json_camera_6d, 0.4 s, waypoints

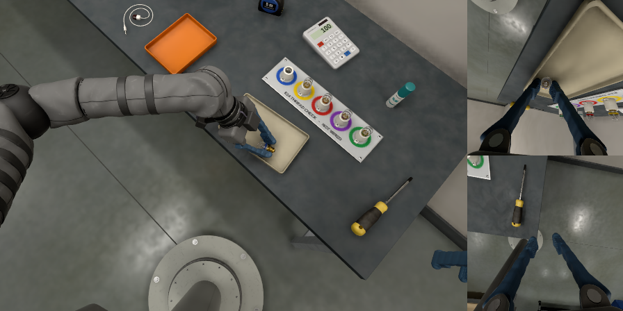R 393 197 515, 0 27 96, 90 42 -12, 34. L 85 -23 742, 55 40 73, 32 -91 26, 20. Camera 1531, 0 -28 -96
{"right": {"position": [0.393, 0.197, 0.515], "rotation": [0.441, -0.864, 0.242, 0.897, 0.424, -0.121], "gripper": 0.034}, "left": {"position": [0.085, -0.023, 0.742], "rotation": [-0.770, -0.084, 0.633, 0.317, -0.911, 0.264], "gripper": 0.020}}

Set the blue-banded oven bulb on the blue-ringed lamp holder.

{"right": {"position": [0.393, 0.197, 0.515], "rotation": [0.441, -0.864, 0.242, 0.897, 0.424, -0.121], "gripper": 0.034}, "left": {"position": [0.085, -0.033, 0.711], "rotation": [-0.750, -0.148, 0.645, 0.365, -0.905, 0.217], "gripper": 0.014}}
